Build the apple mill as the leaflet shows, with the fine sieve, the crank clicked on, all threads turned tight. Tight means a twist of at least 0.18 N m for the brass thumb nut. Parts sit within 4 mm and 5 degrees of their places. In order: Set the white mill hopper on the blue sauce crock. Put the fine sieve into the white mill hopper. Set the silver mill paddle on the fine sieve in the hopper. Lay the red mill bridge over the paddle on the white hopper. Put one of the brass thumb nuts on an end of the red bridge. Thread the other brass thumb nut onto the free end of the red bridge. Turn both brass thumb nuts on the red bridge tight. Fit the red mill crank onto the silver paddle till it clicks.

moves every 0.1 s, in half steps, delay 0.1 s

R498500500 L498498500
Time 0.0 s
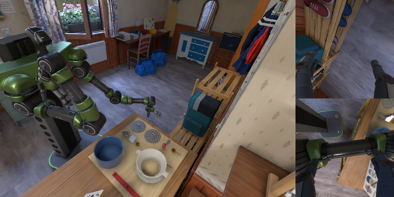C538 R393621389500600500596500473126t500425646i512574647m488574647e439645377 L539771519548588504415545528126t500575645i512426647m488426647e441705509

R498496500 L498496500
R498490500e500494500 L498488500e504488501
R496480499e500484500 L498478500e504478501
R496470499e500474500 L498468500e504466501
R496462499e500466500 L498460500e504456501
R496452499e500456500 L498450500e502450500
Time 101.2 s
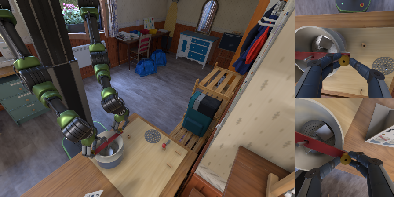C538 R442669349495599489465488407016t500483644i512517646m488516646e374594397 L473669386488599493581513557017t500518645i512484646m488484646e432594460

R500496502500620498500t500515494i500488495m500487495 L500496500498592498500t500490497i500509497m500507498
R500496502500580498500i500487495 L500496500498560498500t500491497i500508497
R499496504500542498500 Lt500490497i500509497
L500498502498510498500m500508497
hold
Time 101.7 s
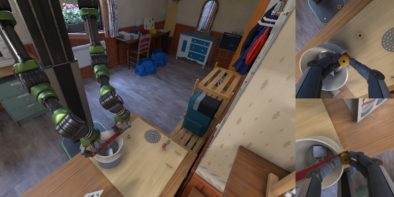C538 R442669349491599495415489448016t500483644i512517646m488516646e369599401 L473669386488599499599512511017t500518645i512484646m488484646e430598464

Lt500491497i500508497m500507498
Lm500506498
Lt500492497
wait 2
Li500507497m500505498
R500494502
hold
Lt500491497i500508498m500507498
Lt500490496i500509497m500508497
Lt500489496i500510497
Rt500507498i500494498m500493498 L500496502t500495498i500505498m500504498
R499496504500498500500t500501500i500499500m500499500 L499496504500498502500t500501500i500500499m500499500
R499492504501496496500t500499500i500502500m500502500 L499492504501496496500t500502500i500498500m500498500
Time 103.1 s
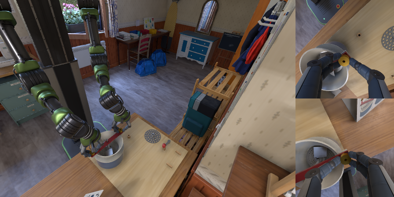C538 R442668349491599495415489448017t500483645i512517646m488516646e369599402 L473669386488599499599512510018t500518645i512483646m488484646e430598465

R497490504506492491500t500498500i500503500m500503500 L497490504500492486500t500503500i500497500m500497500
R496490501508464489500t500496499i500503499m500504499 L495490503503470482500t500503500i500496500m500496500
R495494503507420493500t500493500i500505500m500507500 L495494503504434488500t500505500i500494500m500494500
R495496503505382497500i500505500m500506500 L497496504503404494500
R497498504502360500500t500496501 L502498502500388498500t500504500
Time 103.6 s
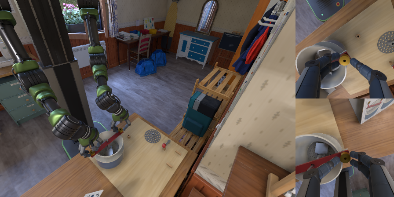C538 R442667349497600496433495426028t500477644i512522646m488522646e372595397 L472667386496600498594505533028t500523645i512478646m488478646e430595460

R499500504498352502500t500498501 L501500504500382500500m500498500
R499500506494350501500 L501498506497380504500
R497500508492352499500 L499498508493380505500
R495498507492352499500 L496498510489382504500
R493498505494352499500 L494500509489382502500
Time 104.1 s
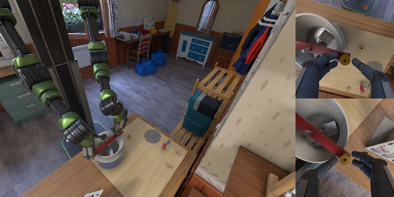C538 R442668349503600492533491406034t500474646i512525646m488525647e383585392 L473668386498600493536508593034t500526645i512475646m488475646e436586451

R493496503496350499500 L495500507492382501500
R496496501500352502500 L495500503496378501500
R498494502503356509500 L498498502498374502500
R498494500502362512500 L498496502502370502500
R498492500500366514500 L498494502505368505500
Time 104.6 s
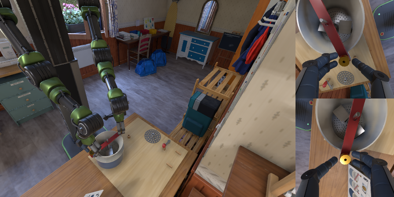C538 R441668349509600499598491485034t500474646i512525646m488525647e387585397 L472668386506599489450512586034t500526645i512475646m488475646e441584452

R498494502498370510500 L498494502507362509500
R498494502497374506500 L498492500506358513500
R498496502497378504500 L498492502502354514500
R498496502498380502500 L496494501500352510500
R498498502498380502500 L496496501499352506500
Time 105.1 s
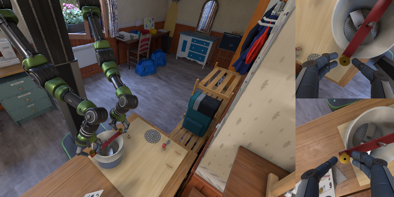C538 R442667348503600503570496571034t500474646i512525646m488525647e379595406 L472667386505600500400505501034t500526645i512475646m488475646e443590460

R498498502498380500500 L498498502500350502500
R498498502498382500500 L498498502498350502500
R498498500498382500500 L498498502498350500500
R500498500500384500500 L498498500498354500500
R500498500500386500500 L500498500498358500500
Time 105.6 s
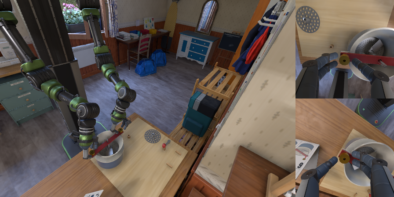C538 R442667349499600504490496599034t500474646i512525646m488525647e367603412 L472667386502600504454504411034t500526645i512475646m488475646e434602474

R500498500498402498500 L500498498498378500500
R500498498498436498500 L498498498496422499500
hold
hold
R498498502
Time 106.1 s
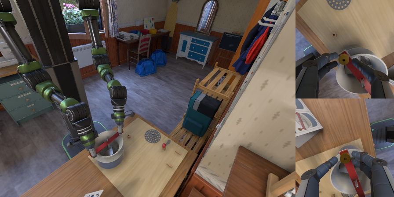C538 R442667348498600503441497581034t500474646i512525646m488525647e363605413 L472667385499600503518503402034t500526645i512475646m488475646e429605478

hold
hold
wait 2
R498500502 L500498502
hold
R498500502
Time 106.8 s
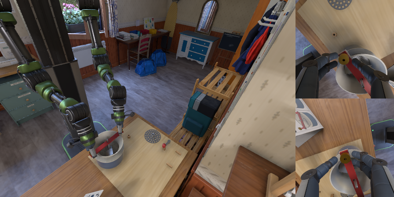C538 R442667348498600503441496581034t500474646i512525646m488525647e363605413 L472667385499600503518503402034t500526645i512475646m488475646e429605478

hold
hold
R500502502505500505500t500503500i500498500m500498500 L500502502510500502500t500499500i500502500m500501500
R500504500511502508500t500505500i500495500m500495500 L500504500520502503500t500496500i500505500m500504500
R502504500511502508500t500505500 L498504500
R500502500507504505500t500505500i500495500m500495500 L498502500510504502500i500505500m500504500
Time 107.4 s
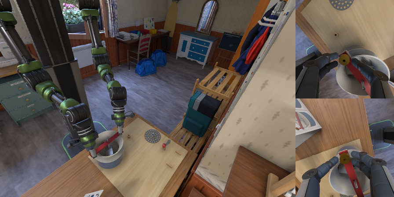C538 R442668348495600507442491581027t500478646i512522646m488522647e365604411 L473668385498599510517510402028t500523645i512479646m488478646e431603474

R500500502502508502500t500504500i500495500m500495500 L498500502504508501500t500496500i500505500m500504500
R497498504500514500500t500503499i500498499m500498499 L498498502500516500500m500504500
R497498504500526500500t500511496i500492497m500492497 L497498504500536500500t500496501i500499500
R498498502500542500500t500520491i500486495m500485494 L497498504500560500500t500499500i500502499m500501500
R498498500500568500500t500525488i500482493m500482493 L497498504500594500500t500490497i500510497m500507498
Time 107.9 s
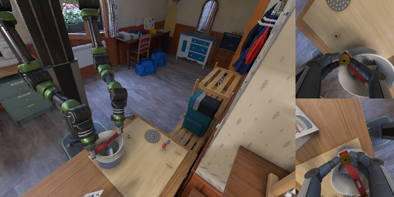C538 R442668348495599509454489588018t500483645i512518646m488518646e367603410 L472668385500599512498512401022t500520646i512480647m488482646e432602472

R496498499500592500500i500482493m500482493 L495498503500620500500t500482491i500517494m500514495
R496496501498608500500i500481493m500482493 L495498503500638500500t500479489i500518493m500516493
R496496501498614500500m500481493 L495498503498644502500t500480491i500515494m500514494
R495496503498616500500 L495496503498646502500t500480490i500517493m500515493
R496496501498616500500 L495496505498646502500i500518493m500516494
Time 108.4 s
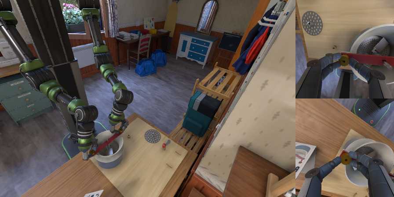C538 R441669348503599510526489596016t500484644i512517646m488517646e373599408 L472668386511599507418513445016t500517643i512484646m488484645e438597466

R497496504500616500500 L497496506500646502500m500516493
R497496504500618500500 L497496506500646502500
R497496504500620500500 L497496504502642502500
R497496504500624500500 L497496506502638502500
R497496506500628500500t500521491i500482493m500482493 L499496506502634500500
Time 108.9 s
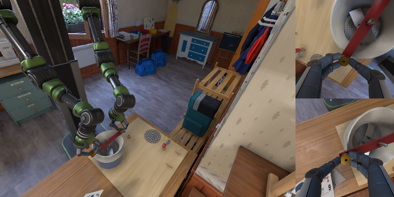C538 R441669348510599504590489542016t500484644i512517646m488517646e381592402 L472669386511599494411512544016t500517643i512484646m488484645e442587456

R497496506500630500500 L499496506500634500500
R497496508502632500500 L499496504500632500500
R499498508502634500500 L501496504500630500500
R499498506502638500500t500520491i500484493m500483493 L502496502500626498500
R499498506502642500500 L502496502500622498500
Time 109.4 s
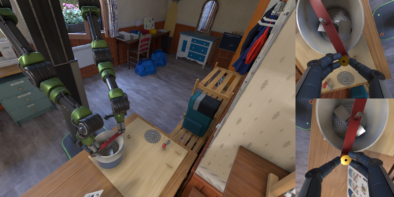C538 R441669349509599494585489449016t500484644i512517646m488517646e385585394 L472669387501599487485513598016t500517643i512484646m488484645e439585452

R499496506500644500500t500519492i500485494m500484494 L502496502500618498500
R499498504500646500500 L502496500500618498500
R499498504500646500500 L504496501498616498500
R499498504500646498500 L502496500498616498500
R499498504500646498500 L502498500498616498500
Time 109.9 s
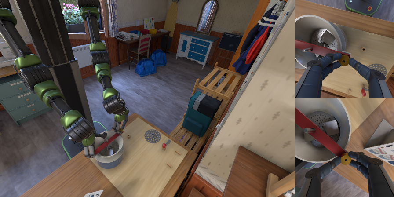C538 R442669349499599489497489401016t500484644i512517646m488517646e379590394 L473669386491599491564513575016t500517643i512484646m488484645e434591457

R500498502500644498500 L502496500498616498500
R500498502500636498500 L502496500498606498500
R502498500500620498500 L502496502498592498500
R502498502498582498500 L502496502498560498500
R500498502498542498500
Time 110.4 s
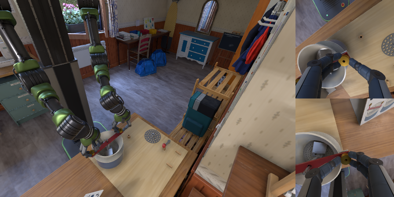C538 R442669349491599495419489443016t500484644i512517646m488517646e370598401 L473669386487599498598513514016t500517643i512484646m488484645e430598464

L500496502500510498500
Rt500518492
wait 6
Rt500509496i500492497m500492497 L500494502t500490496i500509497m500508497
R498496502500498498500t500501500i500499500m500499500 L500494502498496500500t500500501i500501500m500501500
R496494501503494492500t500499500i500502500m500501500 L498492502499492492500t500501500i500499500m500499500
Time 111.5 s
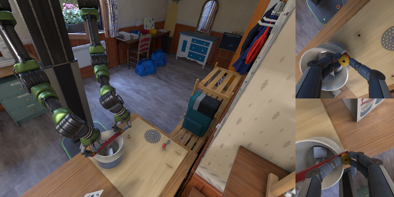C538 R442669349491599494415490448017t500483644i512517646m488517646e369599402 L473668386488599499599512510017t500517643i512484646m488484645e430598465

R496492501508482489500t500498500i500503500m500503500 L497490504501484482500t500502500i500497500m500497500
R496492501508442491500t500497500i500504500m500504500 L495490503503454484500t500503499i500496500m500496500
R496494501505400495500t500495500i500505500m500506500 L495494503504420490500i500496500
R497496504502368498500t500494500i500505500 L497498504503394496500t500503500i500497500m500497500
R497498504500356502500t500494500 L499500504502384500500
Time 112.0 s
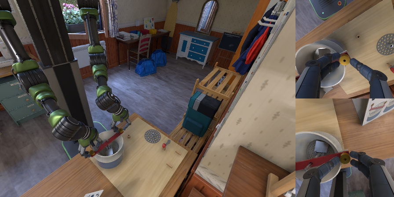C538 R441668349498600496441495420027t500478645i512522646m488522646e373594396 L473667386496600498591504540025t500522644i512479646m488480646e430594459

R499500506496352501500t500497500 L501500506500380502500i500497500m500497500
R497500508492350501500t500499501i500501501 L501498508495380503500t500502501i500497500m500497501
R495500507490350498500 L498498510491380505500t500502501i500497500m500497501
R495498507492350499500 L494500509489382504500t500503501
R493496505496352499500 L495500507489382502500t500502501
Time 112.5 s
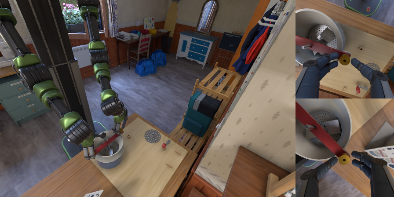C538 R441669349505600491544490411034t500474646i512525647m488525646e383585393 L473668386498600492527508596031t500524645i512476646m488476646e437585451

R495496503500352502500 L495500505494380501500m500499500
R496496499501356506500 L497498504496376499500
R498494500500358510500 L498498502500372500500
R498492500500362512500 L498496500503368505500
R498492502498366512500 L498494502505364509500
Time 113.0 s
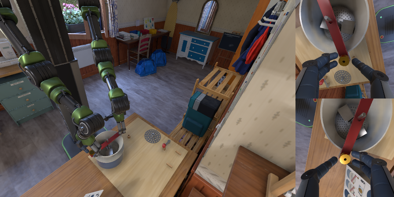C538 R441668348509600499600491495034t500474646i512525647m488525646e386586398 L472668386507599490442512580034t500526645i512475646m488475647e442584452

R498494502496372510500 L498490502506360513500
R498496502497376506500 L498492502506356513500
R498496502497380504500 L496494499502352511500
R498498502498382502500 L496496501501352508500
R498498500498382500500 L496498501499352504500
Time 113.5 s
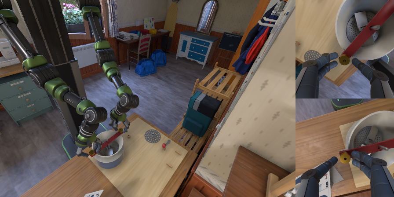C538 R441668348502600503564496577034t500474646i512525647m488525646e378596407 L472667386505600501401505490034t500526645i512475646m488475647e443591461

R498498502500380500500 L498498502498350502500
R500498500500380500500 L498498502498350500500
R500498500498382500500 L498498502498352500500
R500498500498386500500 L500498500498356500500
R500498500498390500500 L500498500498362500500
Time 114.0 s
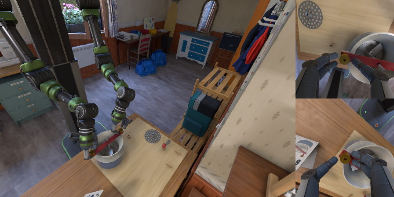C538 R442668348499600504481496598034t500474646i512525647m488525646e366604412 L472667386501600504464505407034t500526645i512475646m488475647e433603475

R500498500498420498500 L500496498496398499500
R498498500498454498500
R498498500 L498498500
hold
hold
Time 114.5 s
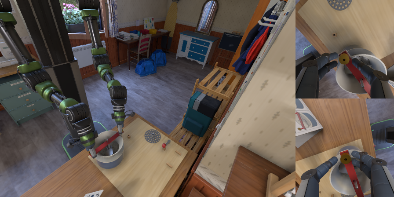C538 R442668348498600502441497581034t500474646i512525647m488525646e363605413 L473667385499600503518503402034t500526645i512475646m488475647e429605478

hold
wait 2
L498500502
L498500502500498500500
L500500502
hold
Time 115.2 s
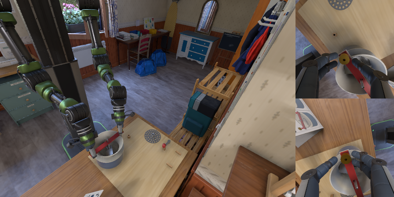C538 R442668348498600502441497581034t500474646i512525647m488525646e363605413 L473667385499600503519503402034t500526645i512475646m488475647e429605478

hold
R500502502507502505500t500505500i500494500m500496501 L500502500510502502500t500495500i500504500m500505500
R500504502513502508500 L500504500518502503500
R502504502511502508500t500506500i500494500m500495500 L500504498518502503500t500495500i500504500m500505500
R500502502505504505500t500506500i500495500m500494500 L500502500510504502500t500495500i500504500m500505500
R500500502502508502500t500507498i500495498m500494498 L498500502504508501500t500496500i500504500m500504500
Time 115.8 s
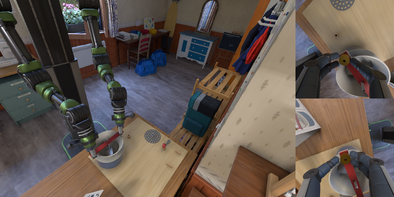C538 R442669348494600508442490581024t500479646i512519647m488521647e366603410 L473668385498599511518511402025t500521645i512479646m488480647e431602473

R497496504500514500500t500515494i500488496m500488496 L497498504500516500500t500498500i500501500m500501500
R497496504500526500500t500515493i500486495m500487495 L497498504500536500500t500491496i500506498m500507497
R498496502500542500500t500509496i500492497m500492497 L497498504500560500500t500485493i500511496m500512495
R498496500500568500500t500510496i500490497m500491497 L495498503500594500500t500484493
R496496499500592500500t500512495i500489496m500489496 L495498503500620500500i500512496m500512496
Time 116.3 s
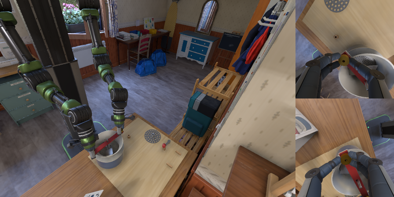C538 R442669349495599510458489590017t500483644i512517646m488518646e367603410 L473669385501599513493513401018t500517644i512482646m488482646e433601472

R496496499498608500500t500513495i500488496m500488496 L495496503500638500500t500483493i500513495m500514495
R496496501498610500500t500511495i500490496m500490496 L495496503498640502500t500481491i500515494m500516494
R496496501498590500500t500512495i500489496m500489496 L495496503498614502500t500478489i500517493m500517493
R496496499498566500500 L497496504499584504500
R496496501500548500500t500513495i500488496m500488496 L497496504500562502500t500478490i500519493m500519493
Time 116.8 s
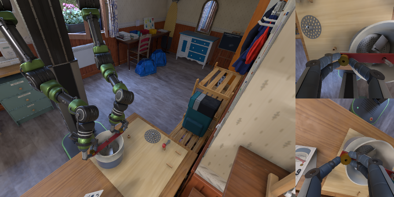C538 R441669348503599510527489596017t500483644i512517646m488517646e373599408 L472669386511599507418512445017t500516644i512482646m488483646e438596465

R498496502500542500500i500488495 L497496504500552500500
R498496502500540500500t500516494i500486495m500486495 L497496504500548500500t500480491i500517494m500517494
R497496504500542502500 L497496506500554500500t500485494i500513496m500512496
R497496504500564500500 L499496506500580500500
R497496506500588500500t500515494m500487495 L499496506500610500500i500513495
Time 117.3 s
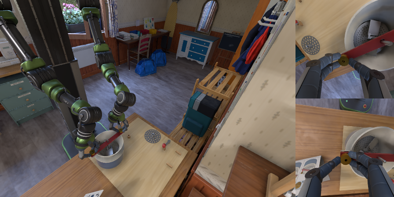C538 R441669348506599508556490582016t500483644i512517646m488517646e377596406 L472669386512599502402512482017t500517644i512482646m488483646e440592461

R495496505500610500500 L499496506500628500500
R495496503500616500500t500514494i500487495m500488495 L497496506502630500500
R495496503500598500500t500515494m500487495 L497496506502606500500t500483493i500515494m500515494
R495496503500574502500m500488495 L497496506502578500500t500480491i500516493m500516493
R497496504500554500500 L497496506500556500500t500478490i500518493m500518493
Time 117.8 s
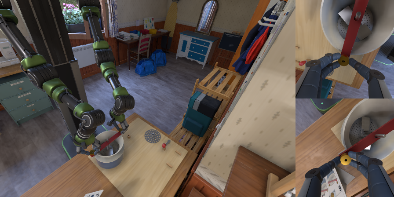C538 R441669349511599502597489523016t500483644i512516646m488517646e383590400 L473669386510599492422512561017t500517644i512482646m488483646e442585453

R497496504500546500500 L497496506500546500500t500480492i500516494m500516494
R497496504500544500500 L497496506500544500500t500485494i500512495m500512495
R497496506500548500500 L499496504500548500500
R499496506500572500500 L501496504500570500500t500486494
R499496506500602498500 L502496502500596500500i500512496
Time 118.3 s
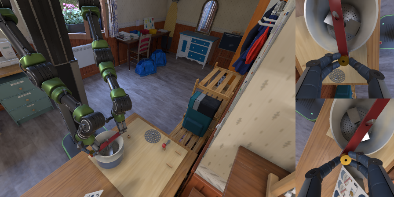C538 R441669349510599498599490487016t500483644i512516646m488517646e385586397 L473669386506599489449512585017t500517644i512482646m488483646e441584452

R501496506500626498500 L502496502500612500500
R499496506500638498500 L502496502500618500500t500483493i500515495m500515495
R499496506500644500500t500513495i500489496m500489496 L500496502500618498500t500480491i500517493m500517493
R501496504502646500500t500510496i500491497m500491497 L500496502500618498500t500477489i500518492m500519492
R501496504502646500500 L502496502498616498500
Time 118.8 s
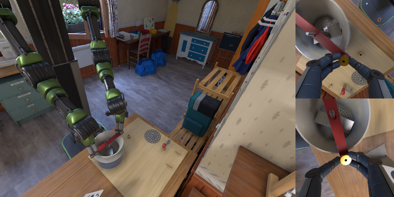C538 R441669349505599490548488413016t500483644i512516646m488517646e382587393 L473669386496599488527512596017t500517644i512483646m488483646e436588453

R501496504500646498500 L502496502498616500500t500478490i500518493m500518493
R501496504500646498500t500512495i500490496 L502496500498616500500
R499496504500646498500m500490496 L500496500500616498500t500481492i500516494m500516494
R499496504500636498500i500489496 L500496500500606498500t500479491i500518493m500518493
R499496504500620498500t500513495m500489496 L500496502500592498500
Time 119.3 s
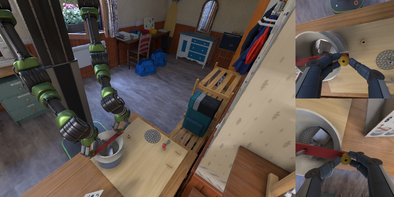C538 R442669349494599491446489416017t500483644i512516646m488517646e372596399 L473669386488599495589513543017t500517644i512483646m488483646e431595461

R501496504500580498500t500514494i500488495m500488495 L499496504498560500500t500482492i500516494m500516494
R502496502500542498500 L499496504498530500500t500485494i500512495m500512495
R500496502t500515494i500487495m500487495 Lt500483493i500514494m500514495
Rt500517492i500485494m500485494 Lt500481492i500516494m500515494
Rt500519491i500484493m500483493 Lt500480491i500518493m500517493
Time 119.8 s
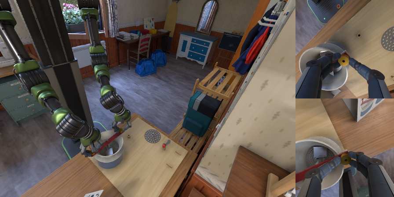C538 R442669349491599495415490448016t500483644i512516646m488517646e369599402 L474669386488599499599512511017t500517644i512482646m488483646e430598465

hold
hold
Rt500520491i500483493 Li500517493m500516493
R500494502 L499494504500502500500
R500492502
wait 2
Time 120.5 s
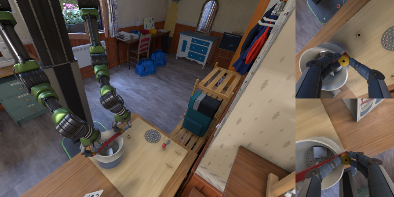C538 R442669349491599495415490448016t500483644i512516646m488517646e369599402 L474668386488599499599512510017t500517644i512483646m488483646e430598465

hold
Rt500524488i500480491m500479491 Lt500476489i500521491m500520492
R497496504500504500500t500532481i500473486m500472486 L497496504500504500500t500467481i500528486m500527487
R500496502500516500500t500533480i500471485m500471485 L497496504500514500500t500466480i500529485m500528486
R500496502500528500500t500533480m500470485 L497496504500526500500m500529486
R500496502500538500500t500533480i500470485 L499496504500534500500t500468481
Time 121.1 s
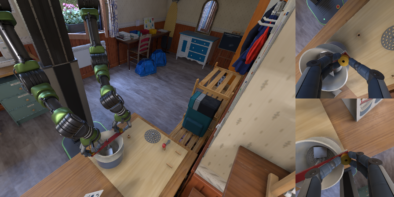C538 R442669349491599495413490452015t500484643i512516646m488517646e368600402 L473668386488599499599512506016t500516644i512483646m488484646e430598465

R500496502500542500500 L499496504500538500500
R500496502498544500500 L500496502500538500500
R500496502498544500500 L498496502498538500500
R500496500498542500500 L500496502498540500500
R500494500500542500500 L498496502498540500500
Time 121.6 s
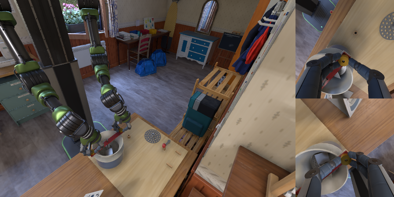C538 R442669349489599498403489480015t500484643i512516646m488517646e366601405 L473668386488599503597512480016t500516644i512483646m488484646e429600468

R500496500500542500500 L498498502500540500500
R500496500498542498500 L498498502500536500500
R498496500498530498500 L498496502500526500500m500527487
L499496504t500468482m500524488
R498494500
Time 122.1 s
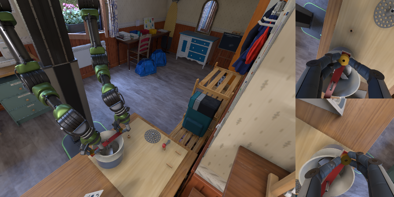C538 R442669349490599501401490507015t500484643i512515646m488517646e365603407 L473668385489599505589512457015t500516644i512482646m488486645e429601470

Lt500470483i500529486m500523489
hold
hold
L499496506500502500500t500471484i500528486m500522489
L499496506500504500500
Rt500533481i500472486m500469484 L499496506500516500500
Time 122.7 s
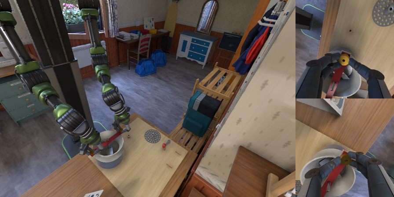C538 R442669349490599501401490508015t500484643i512515646m488517646e365603407 L474668385490599505589512455015t500516644i512482646m488486646e429601470

L499498506502530500500
L499498506502540500500
L499498506502544500500t500471485m500521490
L499498506500544502500
L499496506500542502500
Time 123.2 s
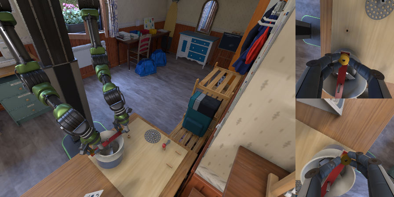C538 R442669349490599501401490508015t500484644i512515646m488517646e365603407 L473668385491599508574512434015t500516644i512482646m488487645e429602471

L499496506500532500500
L499496506500518500500
Rt500532481i500473486m500470484
L499498506t500472485i500527486m500520490
hold
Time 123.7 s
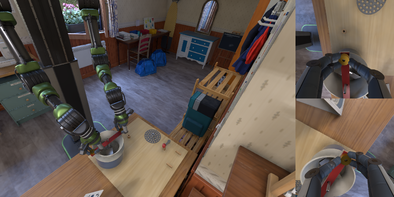C538 R442669349490599501401490508015t500484644i512515645m488517646e365603407 L473668385492599509565512425015t500516644i512483646m488486646e430602472

hold
R498498502500500500500 L498498502500500500500
hold
L497496504
R500496502 L497496504
R498498502500500500500 L498498502500500500500
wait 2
R500496502
